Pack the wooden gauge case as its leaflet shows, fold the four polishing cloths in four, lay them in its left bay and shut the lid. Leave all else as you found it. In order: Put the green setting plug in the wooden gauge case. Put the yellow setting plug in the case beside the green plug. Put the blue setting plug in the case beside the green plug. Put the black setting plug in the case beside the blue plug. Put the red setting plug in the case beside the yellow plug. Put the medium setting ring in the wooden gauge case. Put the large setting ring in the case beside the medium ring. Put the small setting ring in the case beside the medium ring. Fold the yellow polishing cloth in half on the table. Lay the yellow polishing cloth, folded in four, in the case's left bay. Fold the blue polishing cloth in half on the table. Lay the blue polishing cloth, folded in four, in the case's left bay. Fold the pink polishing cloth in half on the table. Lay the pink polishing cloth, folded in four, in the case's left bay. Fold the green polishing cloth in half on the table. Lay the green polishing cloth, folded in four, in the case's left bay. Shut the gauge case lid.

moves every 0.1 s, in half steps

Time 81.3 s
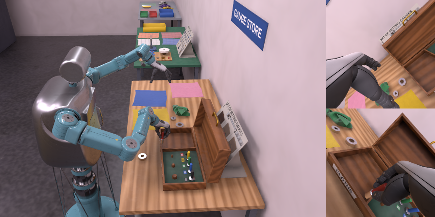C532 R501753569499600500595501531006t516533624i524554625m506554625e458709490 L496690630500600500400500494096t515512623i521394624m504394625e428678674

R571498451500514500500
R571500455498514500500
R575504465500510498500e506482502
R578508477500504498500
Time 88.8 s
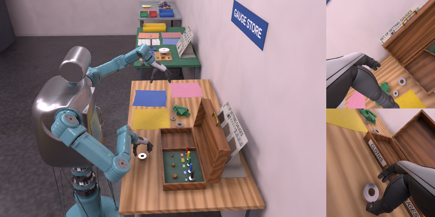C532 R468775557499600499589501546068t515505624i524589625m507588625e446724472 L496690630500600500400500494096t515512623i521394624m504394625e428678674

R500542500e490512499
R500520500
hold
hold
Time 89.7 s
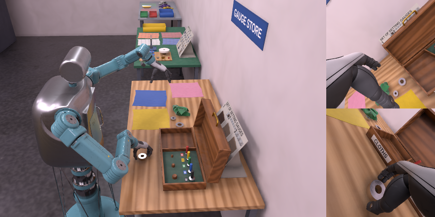C532 R468781558500600501589500546062t515509624i524586625m507586625e444726472 L496690630500600500400500494096t515512623i521394624m504394625e428678674

Rt500506500i500494500m500495500
Rt500505500i500494500m500495500
Rm500495500
Rt500504500i500495500m500495500
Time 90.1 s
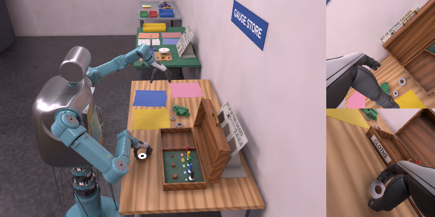C532 R468781558500600500589500546050t515514624i524579625m507580625e444726473 L496690630500600500400500494096t515512623i521394624m504394625e428678674

Rt500499500i500495500m500495500
Ri500495500m500495500
Ri499500500m500495500
Rm500495500
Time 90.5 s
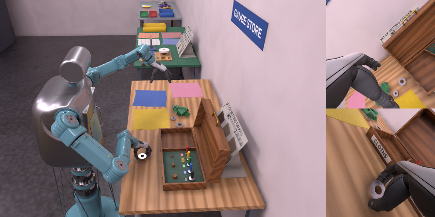C532 R468781558500600500589500546047t515513624i524575625m506575625e444726473 L496690630500600500400500494096t515512623i521394624m504394625e428678674

Rt500503500i500499500m500499500
Rt501509500i500495500m500497499
Rt501516499i500492499m500495498
Rt501517498i499492499m500493498
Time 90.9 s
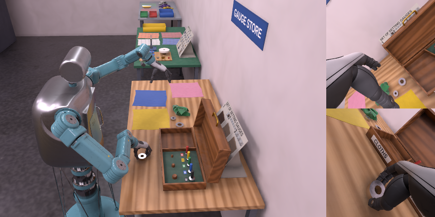C532 R468781558500600500589500546043t515516624i524574625m507574625e444726473 L496690630500600500400500494096t515512623i521394624m504394625e428678674

Rt501517498i499491499m500491498
hold
Ri499491498
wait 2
R500482498
R502462498
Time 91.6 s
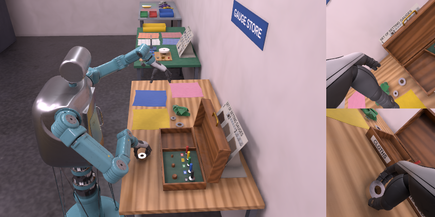C532 R468779557500600500589500546043t515515625i524573625m507573625e444725472 L496690630500600500400500494096t515512623i521394624m504394625e428678674

R504438498
R506424498
R516426493e524464494
R529442486e521462487
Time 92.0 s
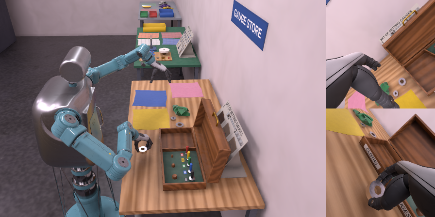C532 R471764556500600501589500546043t515515625i524573625m507573625e448720471 L496690630500600500400500494096t515512623i521394624m504394625e428678674

R546464475500502500500e513468479
R558482468500504500500e506474474
R569492463
R573496463500504500500
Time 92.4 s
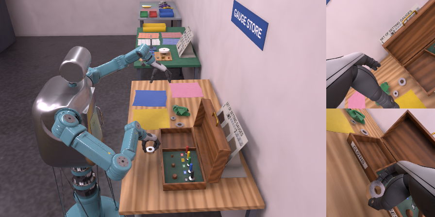C532 R483761549500600500590500544043t515515625i524573625m507573625e450714466 L496690630500600500400500494096t515512623i521394624m504394625e428678674

R573498461
R573500461500504498500
R573500461498506498500
R573498463
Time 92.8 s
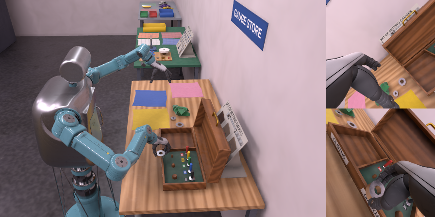C532 R498761541500600500591500541043t515515625i524573625m507573625e450711463 L496690630500600500400500494096t515512623i521394624m504394625e428678674

R575498461500504500500e508478495
R575502459500504500500
R560516466500504500500
R542530479
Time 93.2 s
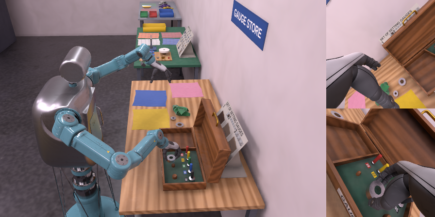C532 R512764534500600500592500539043t515515625i524573625m507573625e451708462 L496690630500600500400500494096t515512623i521394624m504394625e428678674

R523534489
R510528495
R502516498
R500504500
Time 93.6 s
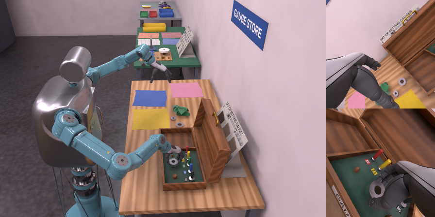C532 R514769532500600500592500538043t515515625i524573625m507573625e451710463 L496690630500600500400500494096t515512623i521394624m504394625e428678674

hold
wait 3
R500502500
R500504500500502500500
R500508502
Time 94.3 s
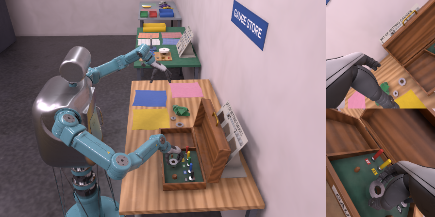C532 R514769533500600500592500538043t515515625i524573625m507573625e450711464 L496690630500600500400500494096t515512623i521394624m504394625e428678674

R500508502
R500510500
R500510498
R500510500
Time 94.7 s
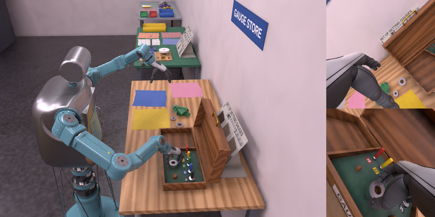C532 R514771533500600500593500538043t515515625i524573625m507573625e450712464 L496690630500600500400500494096t515512623i521394624m504394625e428678674

R500510500
R500510500
R500508500t500517497i499492499
R500506500
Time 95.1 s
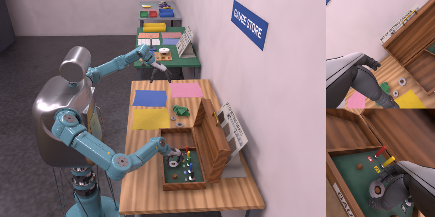C532 R515774533500600500593500538043t515515625i524573625m507573625e450713465 L496690630500600500400500494096t515512623i521394624m504394625e428678674

R500504500
R500504500
hold
hold
R500498500
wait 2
R500500500
Rt501510499i499495499m500495499
Rt500502500i500499500m500499500
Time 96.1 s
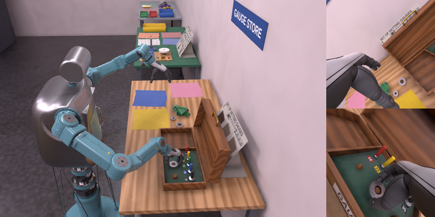C532 R515774533500600500593500538043t515515624i524573626m507573626e450713465 L496690630500600500400500494096t515512623i521394624m504394625e428678674

Rt500499500i500501500m500501500
Rt500499500i500502500m500502500
R500502500t500498500i500502500m500502500
Rt500498500i500503500m500503500
Rt500493500i500508500m500508500
Rt500494500i500509500m500509500
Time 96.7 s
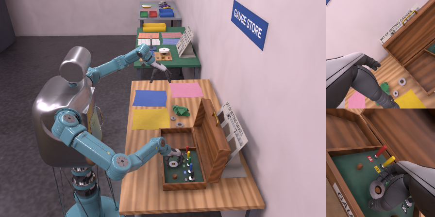C532 R515774533500600500593500538052t515511625i524578626m507578626e450713465 L496690630500600500400500494096t515512623i521394624m504394625e428678674

Rt500497500
Rt501501500
R500492500
R498474500
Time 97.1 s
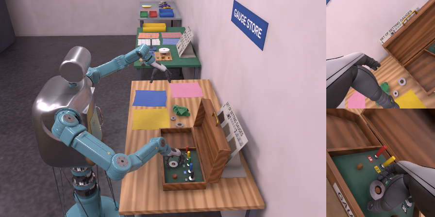C532 R515773533500600500593500538061t515509625i524585626m507585626e450713465 L496690630500600500400500494096t515512623i521394624m504394625e428678674

R498454496
R495434492
R487428481
R474440462500502500500
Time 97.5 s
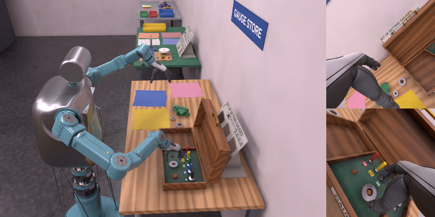C532 R513761531500600500593500538061t515509625i524585626m507585626e450708461 L496690630500600500400500494096t515512623i521394624m504394625e428678674

R464456441
R455470429502504500500e461474427
R451476423
R449478420500504502500
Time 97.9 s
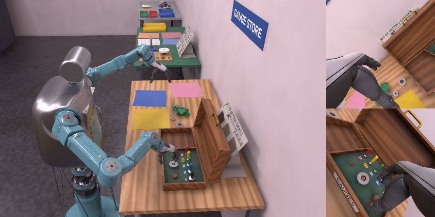C532 R504754517501600501594499535061t515509625i524585626m507585626e442703446 L496690630500600500400500494096t515512623i521394624m504394625e428678674

R449478420
R449478422500504502500
R451478423
R451478421500504500500
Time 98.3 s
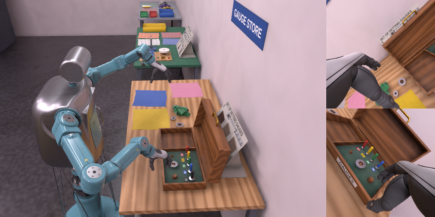C532 R495750503500600500594499533061t515509625i524585626m507585626e428697432 L496690630500600500400500494096t515512623i521394624m504394625e428678674

R449478420500504500500
R449478422500504502500
R455480429
R467486448
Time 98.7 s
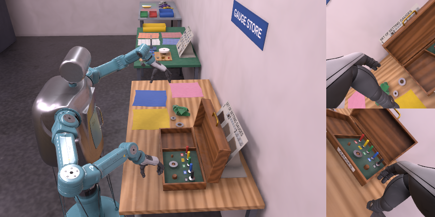C532 R483744485500600501595500531061t515509625i524585626m507585626e412687422 L496690630500600500400500494096t515512623i521394624m504394625e428678674

R480492469500502500500
hold
hold
hold
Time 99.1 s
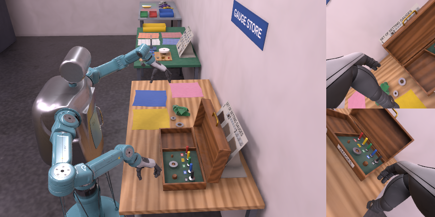C532 R481743481500600501595499530061t515509625i524585626m507585626e407684421 L496690630500600500400500494096t515512623i521394624m504394625e428678674

B502501497
B511506484
B524512467
B533517454
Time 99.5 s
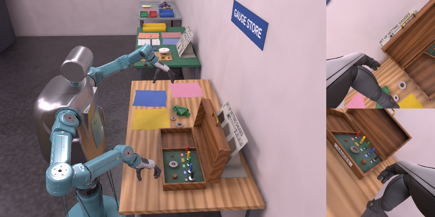C532 R481743478501600501597499525061t515509625i524585626m507585626e405684422 L503689626500600500400500499096t515512623i521394624m504394625e438678674

B535518452
B528514461
B515508478
hold
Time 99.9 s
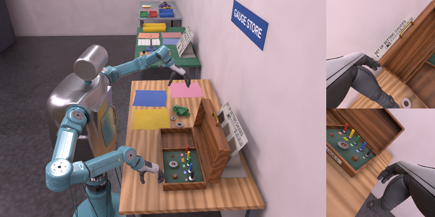C532 R485744473500600500599500514061t515509625i524585626m507585626e402684426 L524690618499600500401499510096t515512623i521394624m504394625e464678673

hold
hold
hold
hold
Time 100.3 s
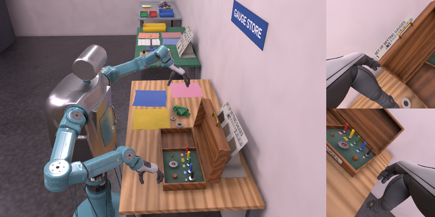C532 R484743473500600500599500514061t515509625i524585626m507585626e401684426 L523690618500600500401500510096t515512623i521394624m504394625e463678673

hold
L498502502m500501500
L503518506t500494501i500506501m500506500
L505538514500502500500t500489501i500511501m500512500
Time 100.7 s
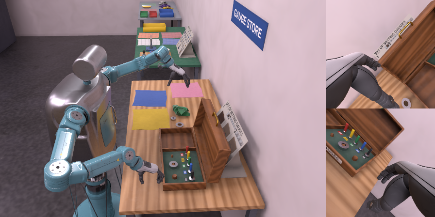C532 R484743473500600500599499514061t515509625i524585626m507585626e401684426 L523690618500600500401500510096t515512623i521394624m504394625e462679673

L506560522t500492501i500509501m500512500
L507576527500502500500t500494500i500505500m500505500
L507582529500502500500t500499500i500501500
L507582529500504500500t500492501i500505501m500502500
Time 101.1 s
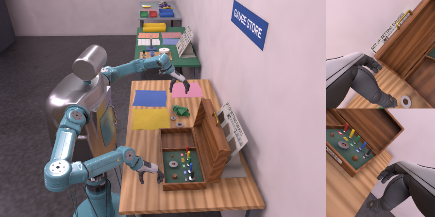C532 R484743473500600500599499514061t515509625i524585626m507585626e401684426 L524704623500600500401500512081t515502624i521405626m504405625e457685678

L507582529t500498500i500501500
L509582529500502500500t500494500i500503500m500502500
L509584529500502500500t500488500i500507500m500504500
L507584529t499500500i500499500m500501500
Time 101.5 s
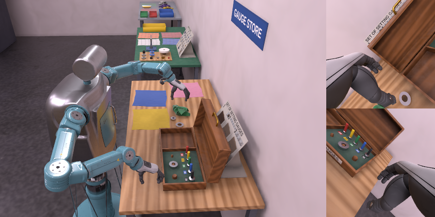C532 R484743473500600500599499514061t515509625i524585626m507585626e401684426 L526723630500600500401499514071t515495625i521409626m504408625e451690682

L507582529500504498500t500504500i500498500
L507582529m500499500e479512510
L509582527500502500500m500499500
L508582523500502500500
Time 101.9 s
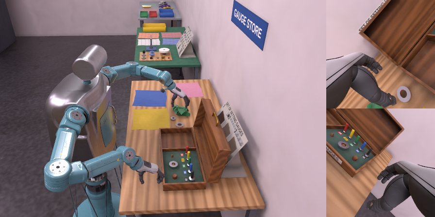C532 R484743473500600500599499514061t515509625i524585626m507585626e401684426 L528738635500600500401500516075t515498625i521408626m504408625e446694684

L506586518
L505586512
L505586506
L504584504
